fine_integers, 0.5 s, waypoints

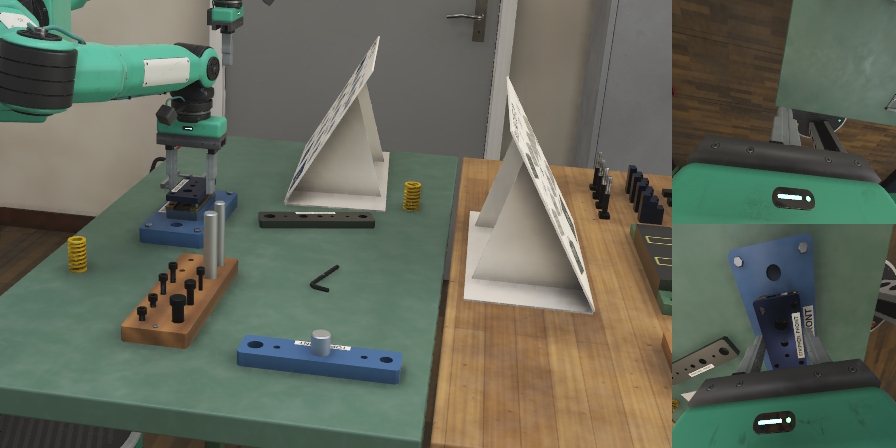R 391 -333 71, 0 0 -100, -95 30 0, 56. L 481 262 182, 0 0 -100, -29 -96 0, 0. Base. Camera 363 -1947 582, 16 93 -34, 99 -16 5
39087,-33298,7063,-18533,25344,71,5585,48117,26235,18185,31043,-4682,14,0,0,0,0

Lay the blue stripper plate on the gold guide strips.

39027,-33324,6158,-18536,25331,85,4569,48082,26223,18203,31042,-4686,33,0,-1,-1,1
